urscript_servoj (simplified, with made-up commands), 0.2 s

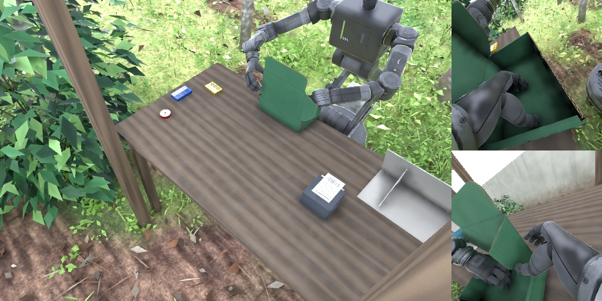R joints 67 39 -45 80 95 -42 37, 664 -122 943, 2 90 -43, 100 0 5, 60, tips 15 8 124, 21 83 125, 4 82 125, -13 82 122, -28 84 110. L joints 90 20 -80 55 114 -73 -54, 593 50 818, -15 -3 -99, -8 100 -2, 74, tips 16 -2 124, 21 -90 125, 4 -91 124, -12 -91 122, -28 -93 108. Torso joints 186. Base. Camera 1620 612 1898, -44 -46 -77, -72 70 -1
right: servoj([1.1716, 0.6810, -0.7814, 1.3917, 1.6534, -0.7257, 0.6525])
right: rq_move(96)
right: set_thumb([0.015, 0.008, 0.124])
right: set_index([0.021, 0.083, 0.125])
right: set_middle([0.004, 0.082, 0.125])
right: set_ring([-0.013, 0.082, 0.122])
right: set_little([-0.028, 0.084, 0.110])
left: servoj([1.5627, 0.3458, -1.3954, 0.9553, 1.9977, -1.2788, -0.9359])
left: rq_move(60)
left: set_thumb([0.016, -0.002, 0.124])
left: set_index([0.021, -0.090, 0.125])
left: set_middle([0.004, -0.091, 0.124])
left: set_ring([-0.012, -0.091, 0.122])
left: set_little([-0.028, -0.093, 0.108])
set_torso([0.186])
set_base([0.000, 0.000, 0.0000])

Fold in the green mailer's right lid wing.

right: servoj([1.1625, 0.7024, -0.7420, 1.3592, 1.7102, -0.7650, 0.5792])
right: rq_move(95)
right: set_thumb([0.015, 0.010, 0.125])
right: set_index([0.021, 0.084, 0.125])
right: set_middle([0.004, 0.084, 0.125])
right: set_ring([-0.013, 0.085, 0.122])
right: set_little([-0.028, 0.087, 0.109])
left: servoj([1.6139, 0.3589, -1.3665, 0.9858, 2.0024, -1.3315, -0.8803])
left: rq_move(53)
left: set_thumb([0.015, -0.001, 0.124])
left: set_index([0.021, -0.093, 0.125])
left: set_middle([0.004, -0.092, 0.125])
left: set_ring([-0.012, -0.093, 0.122])
left: set_little([-0.028, -0.094, 0.107])
set_base([0.000, 0.000, 0.0002])
